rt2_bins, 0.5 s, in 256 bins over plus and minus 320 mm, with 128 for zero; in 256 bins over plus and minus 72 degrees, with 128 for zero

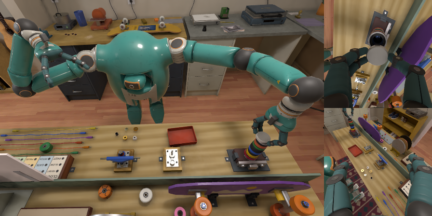R 277 -239 1215, 61 59 -53, 74 -67 10, 126, tips 0 -75 146, 12 74 147, -12 74 147. L 551 475 1029, -1 0 -100, 98 20 -1, 41, tips 0 29 145, 12 -29 147, -12 -29 147. Base. Camera 808 72 1543, -67 5 -74, 12 99 -4

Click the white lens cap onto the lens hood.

0 128 128 128 128 128 128 0 128 128 128 128 128 128 128 128 128 126 136 124 128 127 128 203 128 128 128 128 128 128 128 128 128 128 128 128
